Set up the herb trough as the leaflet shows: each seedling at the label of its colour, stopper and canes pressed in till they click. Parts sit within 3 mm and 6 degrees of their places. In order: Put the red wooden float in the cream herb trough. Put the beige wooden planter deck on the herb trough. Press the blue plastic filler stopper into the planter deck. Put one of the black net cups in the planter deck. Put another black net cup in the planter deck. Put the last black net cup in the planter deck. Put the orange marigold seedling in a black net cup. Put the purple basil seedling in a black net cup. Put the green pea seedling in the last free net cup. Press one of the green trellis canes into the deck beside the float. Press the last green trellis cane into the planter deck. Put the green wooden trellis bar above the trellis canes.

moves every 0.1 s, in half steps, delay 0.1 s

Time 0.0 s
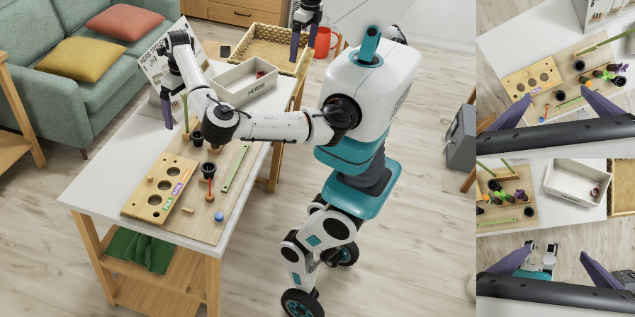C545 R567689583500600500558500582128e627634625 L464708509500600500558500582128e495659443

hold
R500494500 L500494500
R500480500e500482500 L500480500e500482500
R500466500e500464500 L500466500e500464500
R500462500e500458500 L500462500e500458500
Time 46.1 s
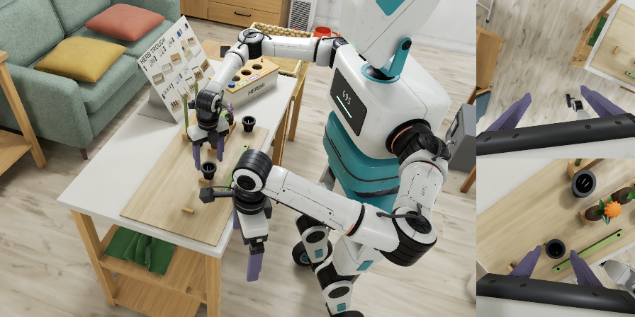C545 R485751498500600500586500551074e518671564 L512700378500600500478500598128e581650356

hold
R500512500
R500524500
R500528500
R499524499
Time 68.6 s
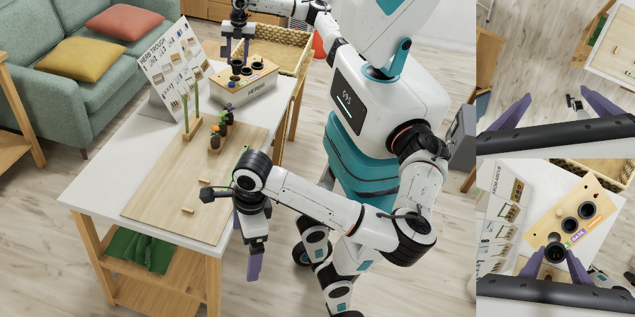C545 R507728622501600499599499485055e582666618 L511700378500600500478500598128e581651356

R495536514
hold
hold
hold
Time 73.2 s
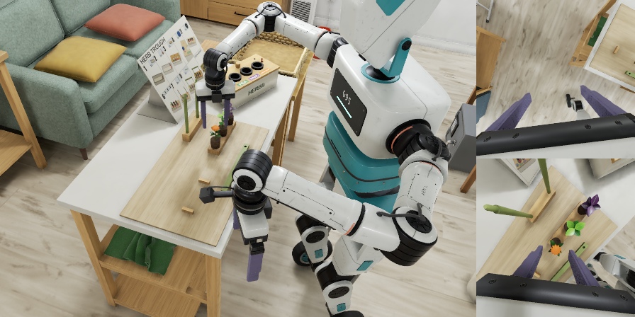C545 R489739532500600500598500519067e534660592 L512700378500600500478500598128e581650356

R500558500500502500500
R500556500
R500552500
R500540500
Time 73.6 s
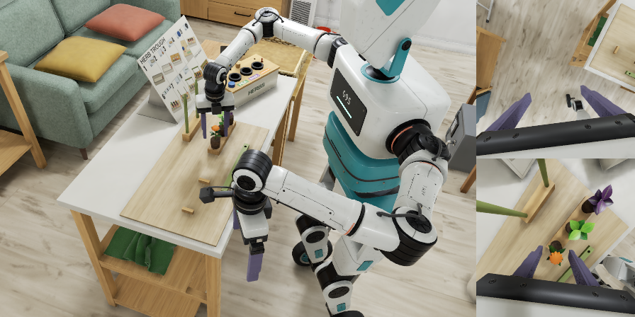C545 R489751532501600500598499518067e532665591 L512700378500600500478500598128e581650356

R500528500
R500514500
hold
hold
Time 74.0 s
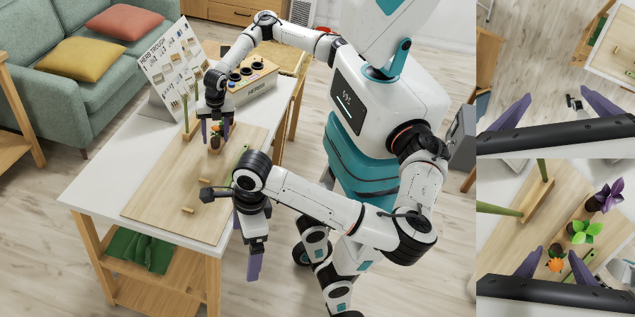C545 R489755532501600500598499518067e532666590 L512700378500600500478500598128e581650356

R500500500499500501466
hold
hold
hold
hold
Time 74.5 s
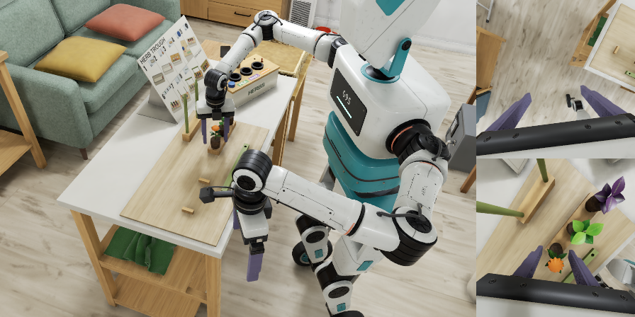C545 R489755532500600499598500518067e532666591 L512700378500600500478500598128e581650356

hold
hold
hold
hold
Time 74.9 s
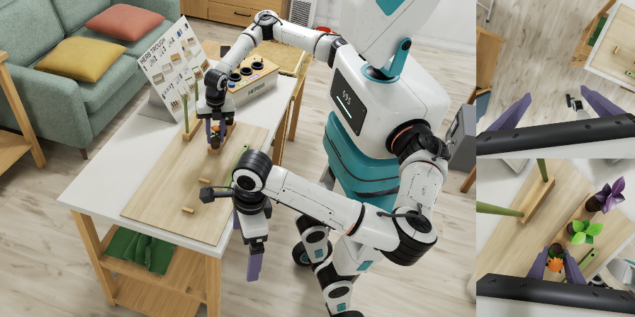C545 R489755533500600499598500518036e532666591 L512700378500600500478500598128e581650356

hold
R500470500500500500496
R500440500e504472504 Le500498500
R499424499
R500424500501500499500
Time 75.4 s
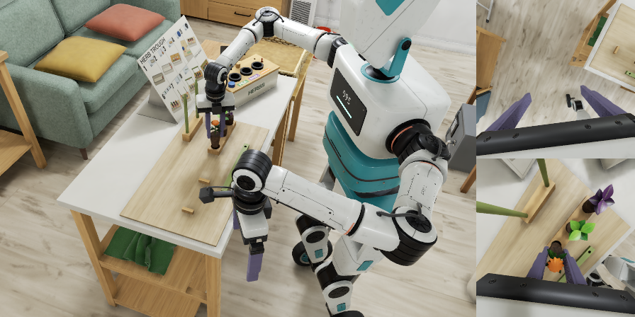C545 R489744532499600499598501518036e533662592 L512700378500600500478500598128e581650356

R500424500
R501424501
R505424513
R511430526
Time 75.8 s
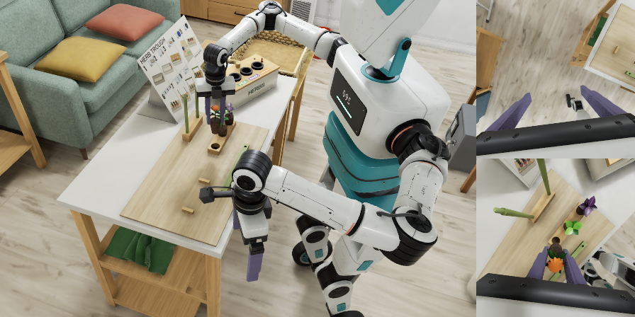C545 R489725534500600500598500518036e535657593 L511700378500600500478500598128e581650356

R519450553
R529470578
R537486596
R540494602
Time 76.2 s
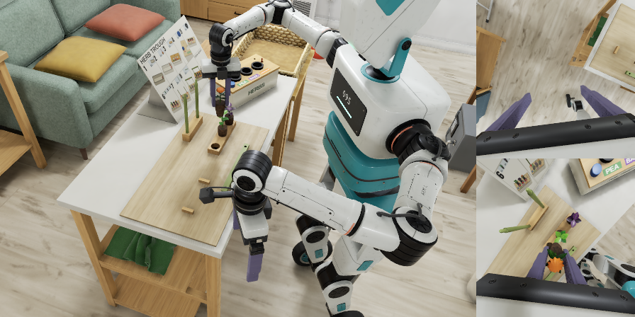C545 R495720549500600499598500518036e547657604 L511700378500600500478500598128e581650356

R539498603
R539498603
R539498603
R539498603
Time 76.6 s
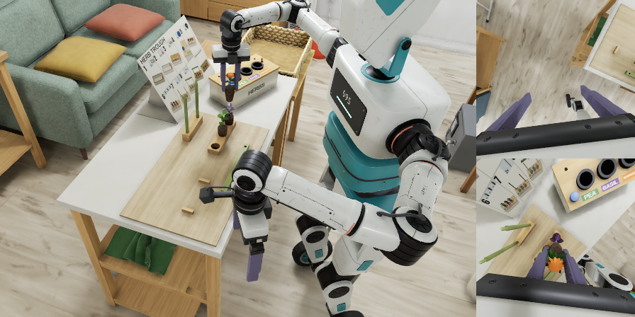C545 R504719574500600499598500518036e565662614 L512700378500600500478500598128e581650356

R540496604
R541496603
R540498602e567526510
R539498603e560530506
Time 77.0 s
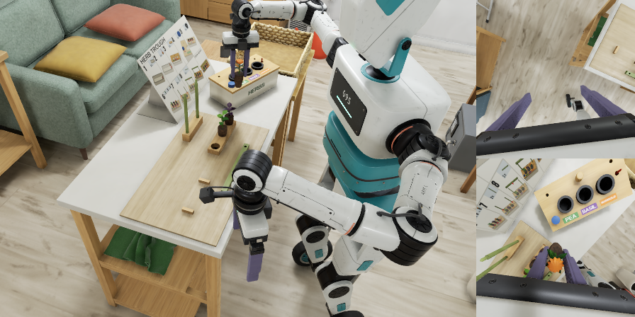C545 R512718594500600499598500518036e582667618 L512700378500600500478500598128e581650356

R539498603
R539498603
R539498603
R539496603e541494500
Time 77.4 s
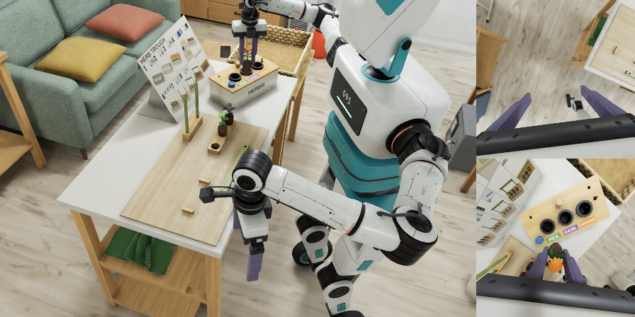C545 R520718617500600499598500518036e593671618 L512700378500600500478500598128e581650356

R540496604e537472501
R539498603e530472500
R532508595
R528520582
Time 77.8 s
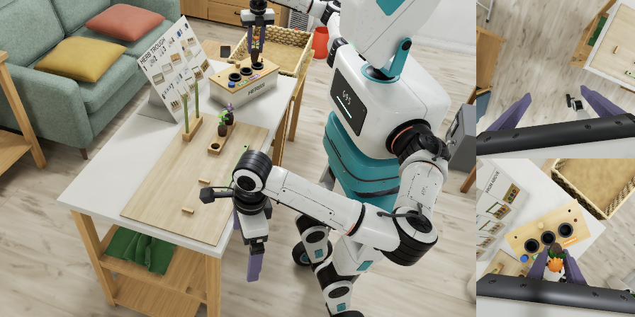C545 R529718638500600499598500518036e599667618 L512700378500600500478500598128e581650356

R521540557
R511550532
R505534513
R500512503
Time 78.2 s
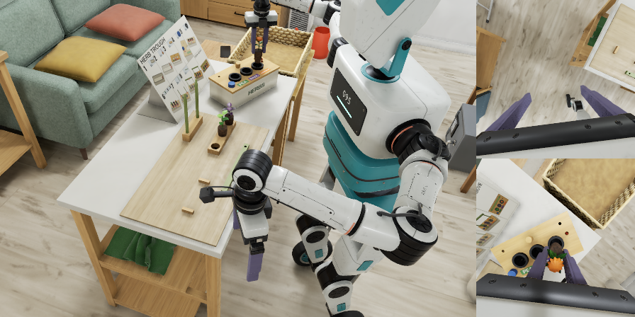C545 R532726647500600499598500518036e600667618 L511700378500600500478500598128e581650356

hold
hold
R499522499
R499544499e504508498
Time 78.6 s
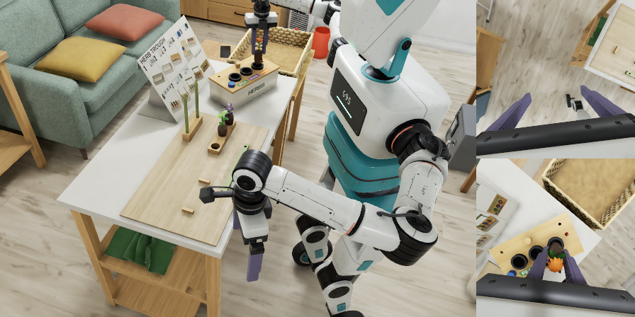C545 R532728647500600500598500518036e601667618 L512700378500600500478500598128e581650356

R500552500e504512498
R500548500
R500538500
R501526499501498501518
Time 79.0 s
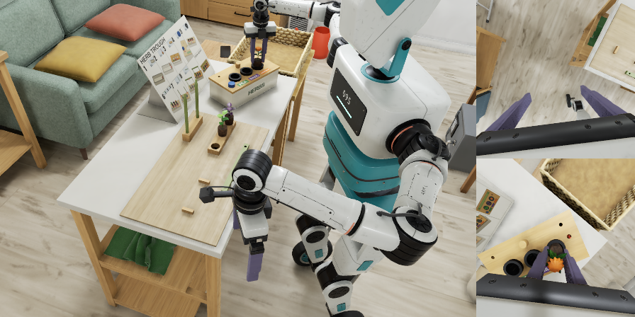C545 R532739647500600500598500518036e601668618 L512700378500600500478500598128e581650356

R501512499
R500504500500500500500
hold
hold
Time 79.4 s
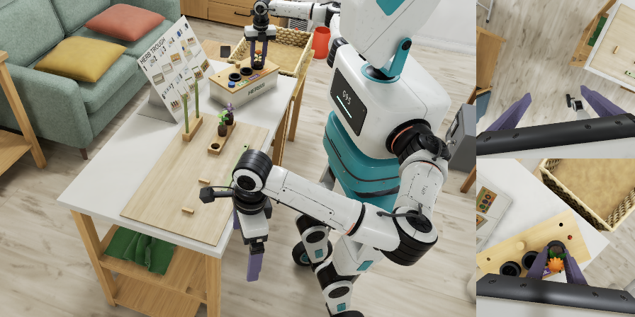C545 R532741647500600500598500519054e601668618 L512700378500600500478500598128e581650356

hold
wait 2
R500470500
R500440500
R500426500
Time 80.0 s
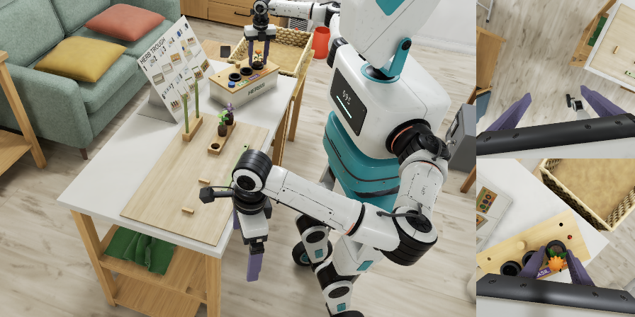C545 R532734647500600500598500519054e601667618 L511700378500600500478500598128e581650356

R500424500e494500500
R498424496
R497426489500504500500
R487436467500510500500e490476502 Le500500500
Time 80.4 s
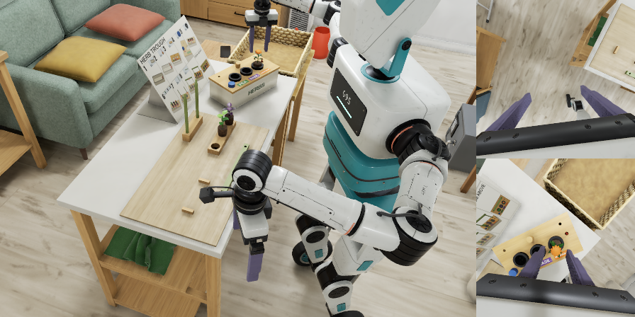C545 R531720646500600500598500518054e600666618 L512700378500600500478500598128e581650356

R476454443500514500512e490470499
R468490419499518499500
R465520408499522499500
R462534405499524499500
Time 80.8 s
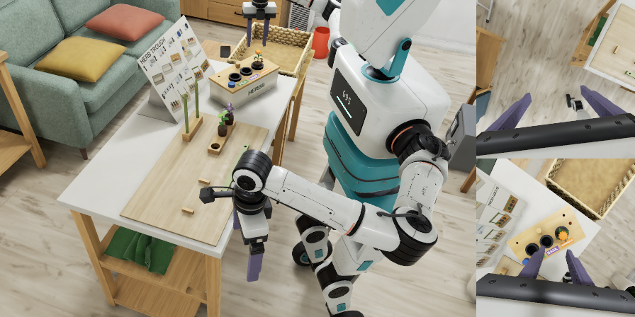C545 R525714630500600500600500504066e598663618 L512700378500600500478500598128e581650356

R462536403500524500500
R460536401499524501500
R462536403499526501500
R462536403497526500500
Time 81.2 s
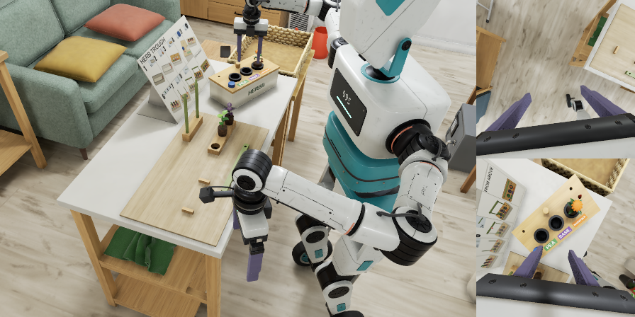C545 R518721611500600501599500488066e591662619 L512700378500600500478500598128e581650356

R462536403497524500500
R462538403499524501500
R462536403499526501500
R462536403499526501500
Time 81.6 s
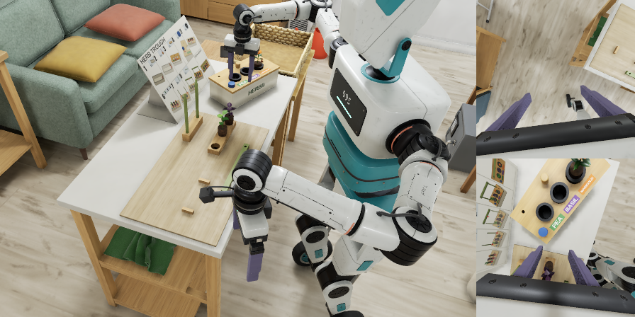C545 R510729590500600501595500470066e578663617 L512700378500600500478500598128e581650356

R463536404499524501500
R468530416499520501500
R475522436499516501500
R484514464
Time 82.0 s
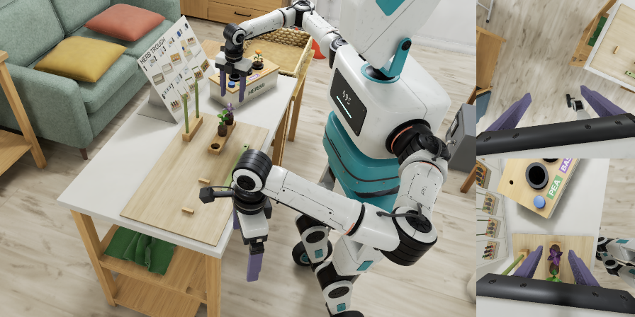C545 R502736571500600500589500454066e563666613 L511700378500600500478500598128e581650356

R495504487500502500500
hold
hold
R499526501
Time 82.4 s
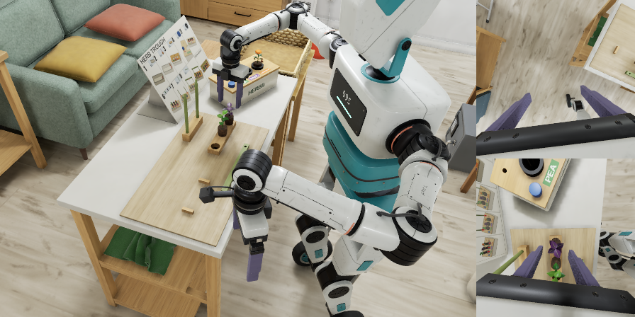C545 R501737568500600500588500452066e562667612 L512700378500600500478500598128e581650356

R499554501
R501566501
R500562500499500501500e497504500
R500548500e496500499
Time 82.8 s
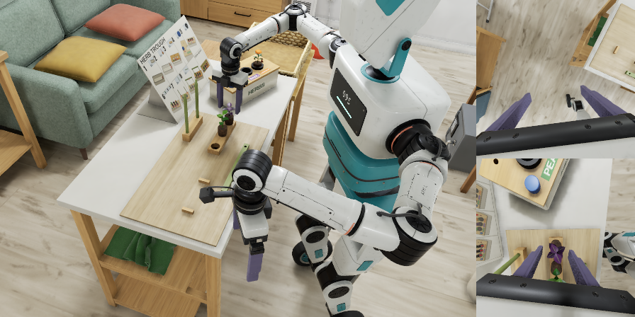C545 R501748568500600500588500452066e561668612 L511700378500600500478500598128e581650356

R500532500
R500518500
hold
hold
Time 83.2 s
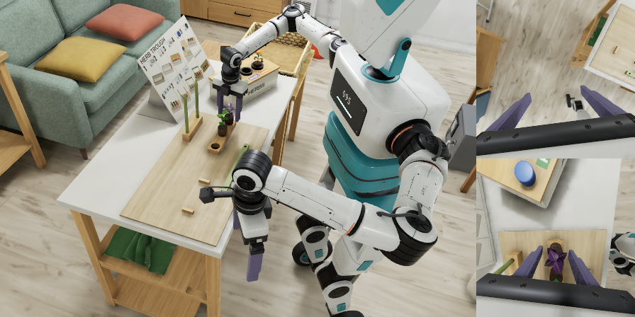C545 R501754568500600500588500452066e560669612 L511700378500600500478500598128e581650356

R500498500500500500467
hold
hold
hold
hold
